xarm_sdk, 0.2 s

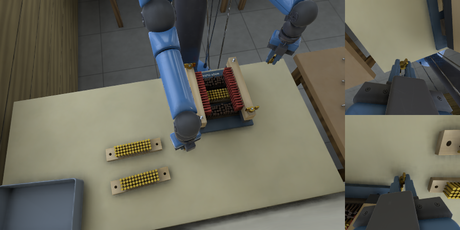R 569 -167 32, 0 0 -100, 26 -97 0, 17. L 295 254 99, 0 -1 -100, -57 -82 1, 17. Base. Camera 757 -234 789, -38 5 -92, 17 99 -1
right.set_servo_cartesian([569.2, -166.5, 31.5, -179.9, 0.1, 14.8])
right.set_gripper_position(154)
left.set_servo_cartesian([295.2, 254.0, 99.4, 179.6, 0.0, -34.8])
left.set_gripper_position(154)
base.move(0.0, 0.0, 0.0)

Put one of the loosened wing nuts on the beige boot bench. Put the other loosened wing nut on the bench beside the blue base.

right.set_servo_cartesian([569.2, -166.2, 18.0, -179.9, 0.1, 14.8])
right.set_gripper_position(0)
left.set_servo_cartesian([296.0, 271.3, 66.8, 180.1, -0.2, -47.9])
left.set_gripper_position(3)
base.move(0.0, -0.1, 0.0)
